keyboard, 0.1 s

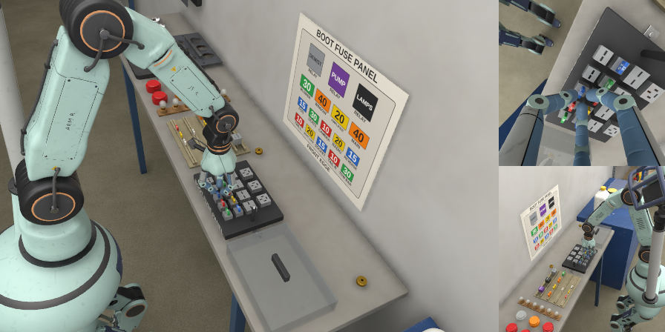R -30 801 749, 1 100 0, 90 -1 43, 14, tips 0 -15 146, 13 8 146, -13 8 147. Base. Camera 1753, 5 69 72, 100 -7 0

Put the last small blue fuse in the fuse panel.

> x8 thumb 0 2 0 index -1 -1 0 middle 2 -1 0
